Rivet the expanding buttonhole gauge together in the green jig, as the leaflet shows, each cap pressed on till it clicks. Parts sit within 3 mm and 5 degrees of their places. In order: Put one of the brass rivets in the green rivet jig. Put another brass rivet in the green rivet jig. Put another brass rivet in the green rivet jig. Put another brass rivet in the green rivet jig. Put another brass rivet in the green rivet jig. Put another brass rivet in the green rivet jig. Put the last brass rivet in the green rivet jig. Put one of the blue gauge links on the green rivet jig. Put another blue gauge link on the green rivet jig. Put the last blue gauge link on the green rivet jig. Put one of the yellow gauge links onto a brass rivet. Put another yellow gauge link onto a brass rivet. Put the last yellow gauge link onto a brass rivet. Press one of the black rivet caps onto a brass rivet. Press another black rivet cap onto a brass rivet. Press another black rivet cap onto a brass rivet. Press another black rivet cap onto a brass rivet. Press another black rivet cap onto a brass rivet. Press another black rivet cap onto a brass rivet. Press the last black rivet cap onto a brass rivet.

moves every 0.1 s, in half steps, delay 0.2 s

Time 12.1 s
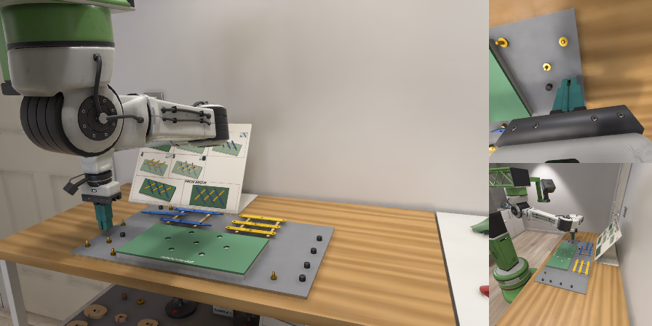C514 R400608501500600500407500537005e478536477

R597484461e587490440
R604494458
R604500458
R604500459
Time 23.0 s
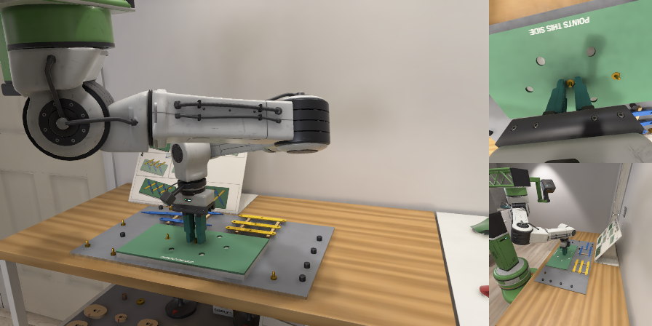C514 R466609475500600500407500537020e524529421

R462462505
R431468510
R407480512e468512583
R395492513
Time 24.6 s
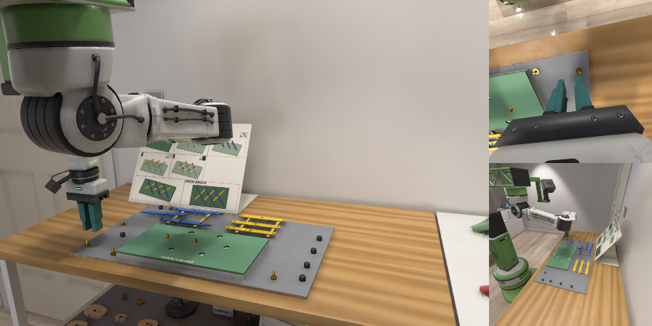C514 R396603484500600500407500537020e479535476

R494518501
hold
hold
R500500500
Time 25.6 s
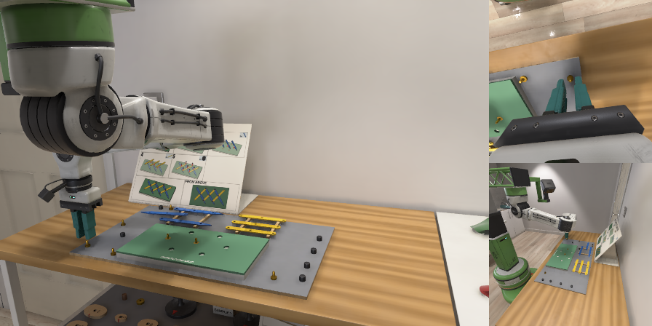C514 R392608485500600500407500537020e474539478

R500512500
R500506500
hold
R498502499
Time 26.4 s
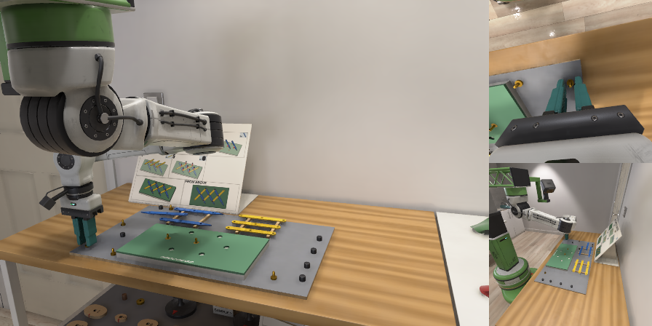C514 R392612485500600500407500537020e474541477

hold
hold
hold
hold
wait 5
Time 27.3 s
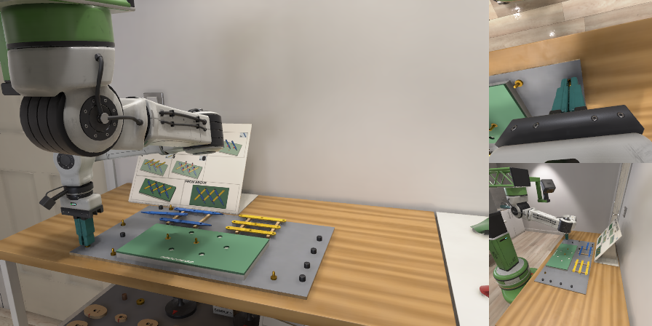C514 R392612485500600500407500537006e474541478

R501492498
R501476498e503496500
R507460497
R521448495
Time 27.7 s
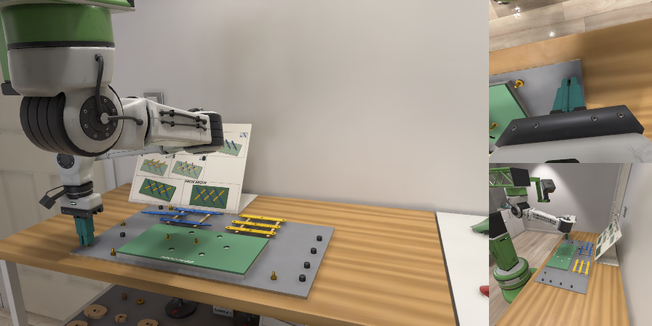C514 R393611484500600500407500537005e474540478

R547450487
R576466476
R598484469
R607494468
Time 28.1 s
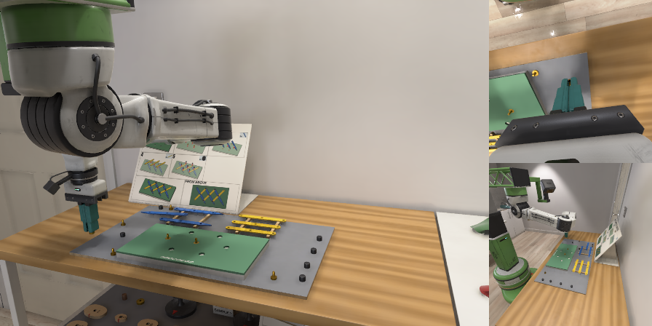C514 R399602483500600500407500537005e479536476

R607498468e598490418
R605500467
R605502467
R607500468
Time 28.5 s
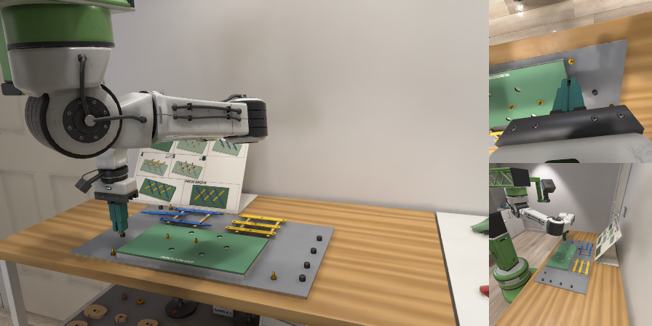C514 R421601476499600500407499537005e499532462

R600504471
R589508472
R570514478e536498422
R548520485
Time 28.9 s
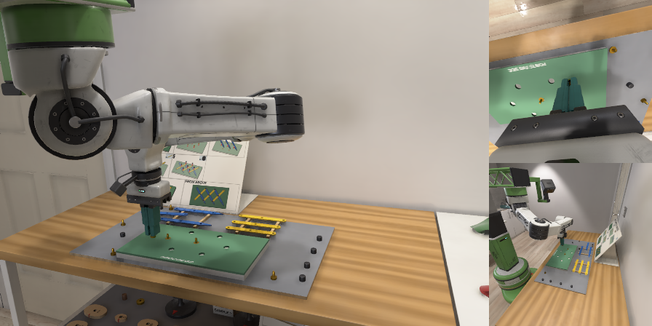C514 R440601471500600500407500537005e516528441

R526520491
R512514497
R504508501
hold
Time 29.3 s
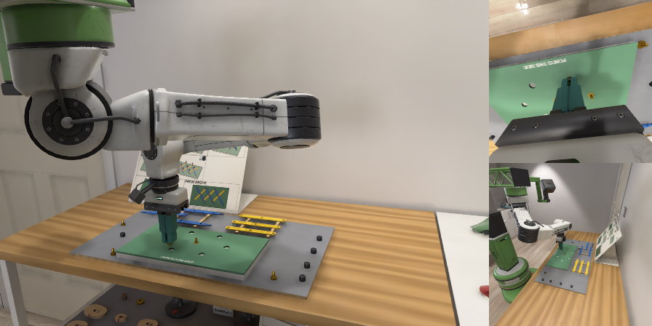C514 R451605467500600500407500537005e522528429

hold
hold
R498506499
R498512499
R500514500
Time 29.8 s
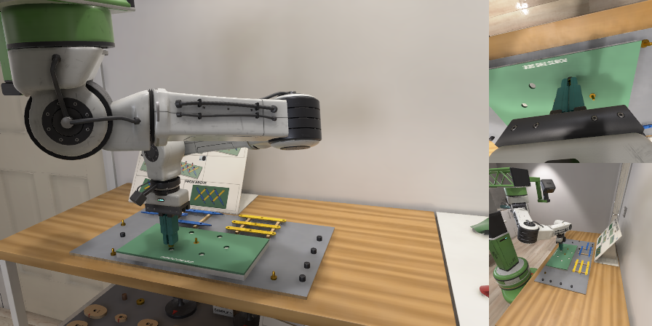C514 R451606468500600500407500537005e522529429

R500512500
R500508500
R500504500
R500502500
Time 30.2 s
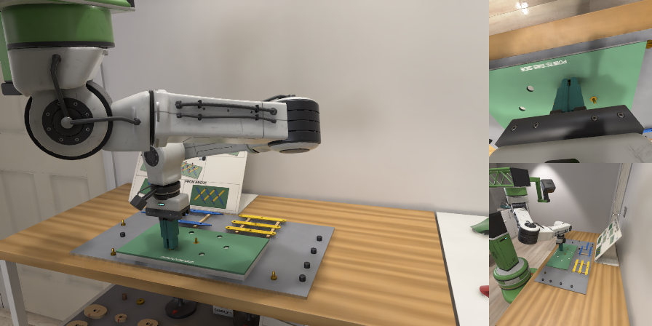C514 R451609468500600500407500537005e522530429

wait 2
R500500500500502500515
hold
R500500500500500500500
hold
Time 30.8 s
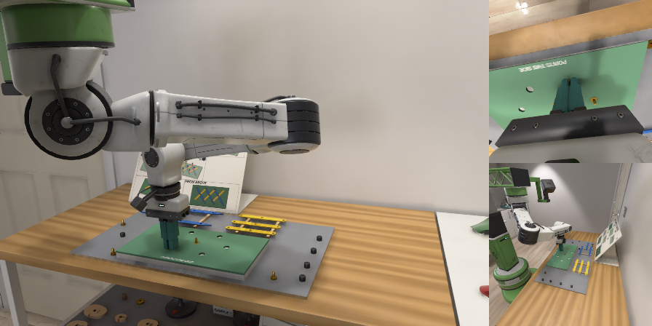C514 R451609468500600500407500538005e521531429

hold
hold
hold
hold
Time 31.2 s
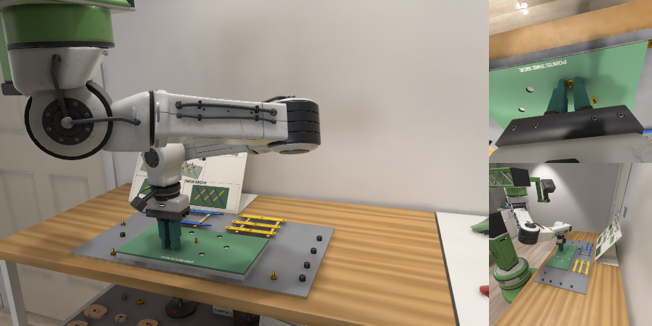C514 R451609468500600500407500538020e521531429

R498490499
R498476499
R490466500500508500500
R476466503500522500500
R462472505500540500500
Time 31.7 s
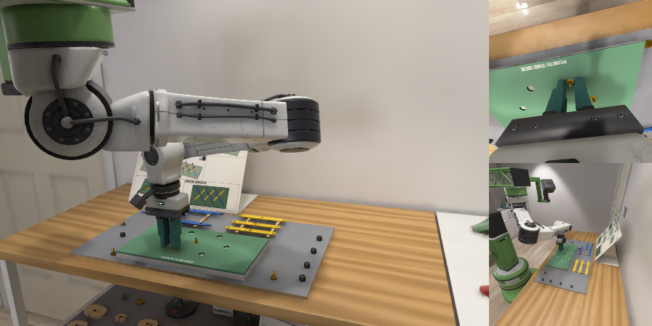C514 R451607468500600500407500538020e522529429

R451482507500554500500
R447490506500562500500e473534547
R442494505500566500500
R444496506500566500500
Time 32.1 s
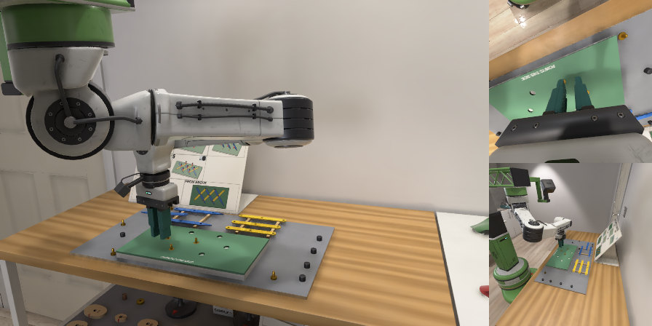C514 R444601468500600500420500560020e519530435

R444498506500566500500
R444500506500566500500
R444502506500568500500e456542545
R444504506502568501500e454544541
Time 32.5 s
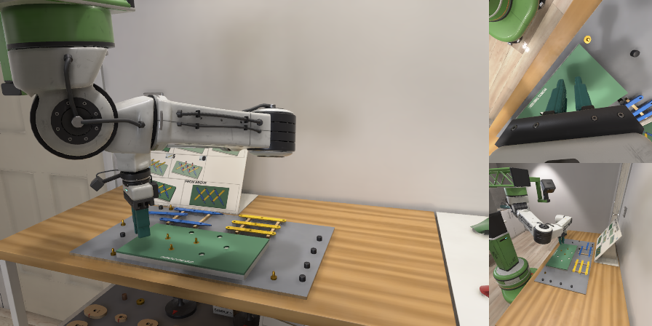C514 R432601470500600500456500590020e511537446

R445508505502566501500e454544536
R449510506500562500500e454540533
R457516506500556500500e460538525
R468520504500546500500e471534513
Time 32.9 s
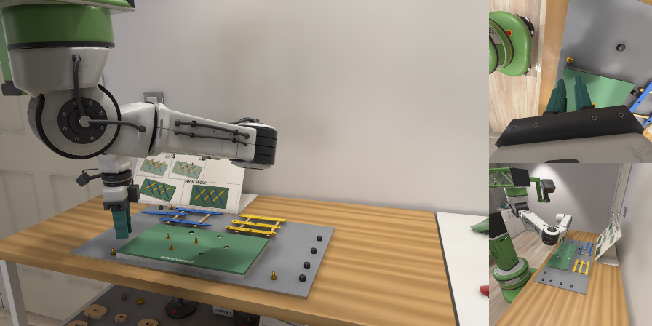C514 R422601471500600500496500600020e502546455

R482522502500532500500
R493520500500518500500
R500516500
R500508500
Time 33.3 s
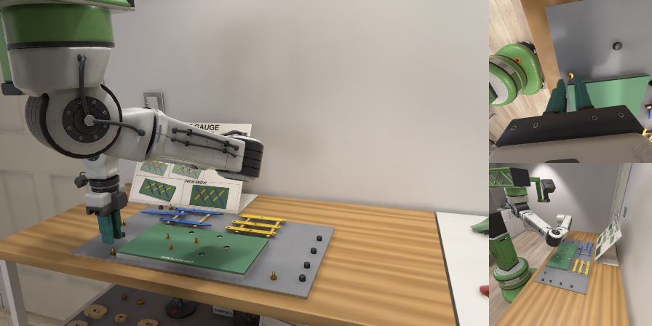C514 R414605472500600500533500594020e495553458

hold
hold
hold
R501508498
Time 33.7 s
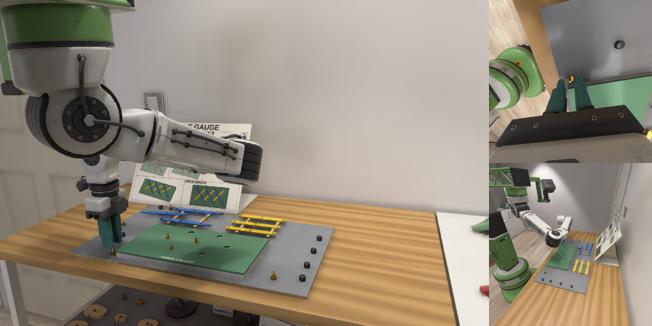C514 R414608472500600500538500593020e495554458

R501518496
R500520497
R501516498
R502512501
R500508500
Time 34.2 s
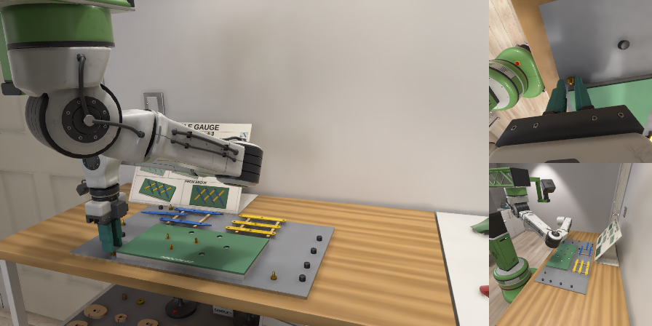C514 R414611471500600500538500593020e495555457

hold
R500500500
hold
hold
